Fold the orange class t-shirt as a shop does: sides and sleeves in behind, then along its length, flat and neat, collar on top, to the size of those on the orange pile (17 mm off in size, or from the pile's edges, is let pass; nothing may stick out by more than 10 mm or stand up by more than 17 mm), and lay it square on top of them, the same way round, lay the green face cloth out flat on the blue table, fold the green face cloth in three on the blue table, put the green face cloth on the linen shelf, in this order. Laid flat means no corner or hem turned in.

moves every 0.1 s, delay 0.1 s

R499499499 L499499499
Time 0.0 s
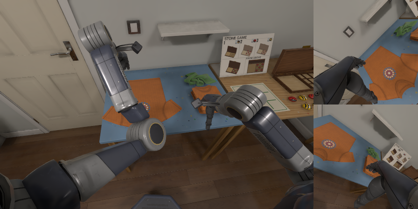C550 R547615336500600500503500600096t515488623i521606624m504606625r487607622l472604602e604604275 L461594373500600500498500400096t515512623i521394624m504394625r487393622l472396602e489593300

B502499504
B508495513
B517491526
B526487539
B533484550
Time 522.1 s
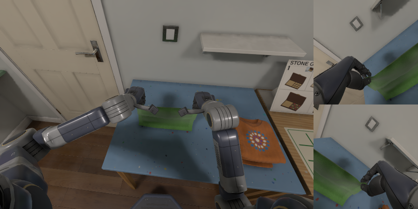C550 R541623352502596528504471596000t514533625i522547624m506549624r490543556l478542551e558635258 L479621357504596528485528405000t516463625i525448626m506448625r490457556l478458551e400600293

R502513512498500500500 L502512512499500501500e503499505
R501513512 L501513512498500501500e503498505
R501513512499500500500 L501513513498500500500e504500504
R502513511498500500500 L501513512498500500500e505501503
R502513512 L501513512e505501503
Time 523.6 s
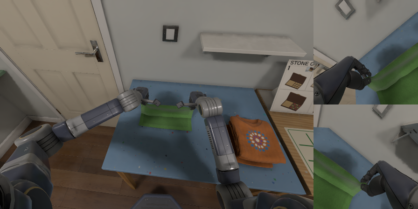C550 R543641369501598521504479598000t514533625i522546624m506549624r490543556l478542551e560633266 L481639374503598521484522404000t516463625i525448626m506448625r490457556l478458551e407602297

hold
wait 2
R500499495 L499500495
R500499490501500500500 L499500490501499500500
R499500486503501500500 L499500486502499499500e495504493
R499501483504501500500 L498501483503500499500
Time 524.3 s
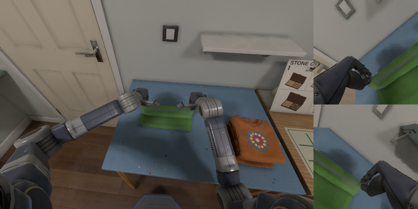C550 R543641366501597523504477597000t514533625i522546624m506549624r490543556l478542551e559634261 L480639372503597523485523404000t516463625i525448626m506448625r490457556l478458551e405603295

R499502482504500499500 L497503482504500500500
R499503483504500499500 L498504483504500500500
R499505484505500500500 L499506484505500499500
R499508485506500500500 L499508484505500499500
R499509485505500500500 L498509484505500499500
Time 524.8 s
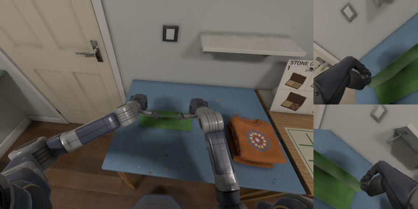C550 R542643358502595531505469595000t514533625i522547624m506549624r490543556l478542551e554636246 L480642363505595530486531406000t516463625i525448626m506448625r490457556l478458551e403610286

R499509486505500499500m499492496 L498510485505500499500e496510481
R499510487505500499500 L499511487505500500500
R499512488505500500500 L499512488505500500500
R499512488505500500500 L499513488505500499500
R499512489505500500500 L499513488504500499500
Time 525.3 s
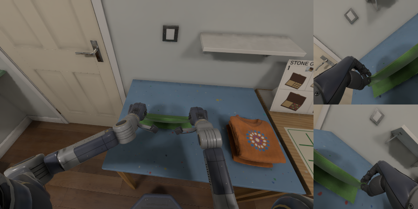C550 R541648352502592540504460592000t514533625i522547624m507549624r490543556l478542551e548635232 L479648357506592539486540409000t516463625i525448626m506448625r490457556l478458551e402616274

R499513490504500500500 L499514489504500499500
R500513491504500500500 L499514491504500499500
R500512492504500500500 L499514493504500500500
R500512494504500500500 L499513494504500500500
R500510496503500500500 L500511495503500499500
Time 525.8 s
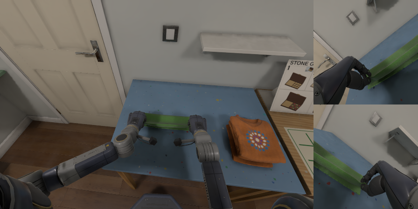C550 R541655348502588547504453588000t514533624i522547624m507549624r490543556l478542551e544632223 L478655352507588547487547413000t516463625i525448626m506448625r490457556l478458551e402620266

R500507497502500500500 L500508497502500499500
R500504498 L500504499501500500500
R500501499501500500500
hold
L500499499
